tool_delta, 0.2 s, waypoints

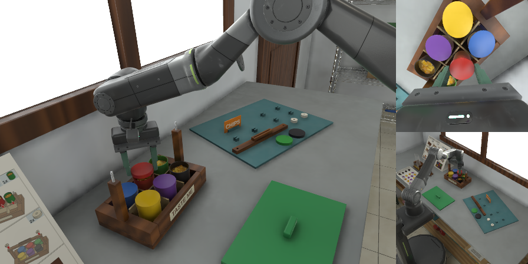R -171 419 586, 0 100 0, -96 0 -29, 59. Base. Camera 526, -3 48 88, 100 5 0

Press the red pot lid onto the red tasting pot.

R499499500500500500490 B500500500
